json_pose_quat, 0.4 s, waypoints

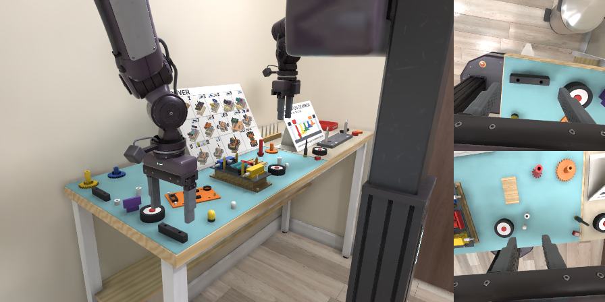R 298 -221 182, 0 0 -100, -4 -100 0, 38. L 242 338 65, 0 0 -100, 100 6 0, 90. Base. Camera -202 695 364, 61 -74 -29, -77 -64 1
{"right": {"position": [0.298, -0.221, 0.182], "rotation": [0.001, 1.000, -0.018, 0.000], "gripper": 0.038}, "left": {"position": [0.242, 0.338, 0.065], "rotation": [0.000, 0.684, 0.729, 0.000], "gripper": 0.090}, "base": [0.000, 0.000, 0.000]}

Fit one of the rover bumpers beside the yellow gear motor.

{"left": {"position": [0.243, 0.338, 0.017], "rotation": [-0.001, 0.684, 0.729, 0.001], "gripper": 0.085}}
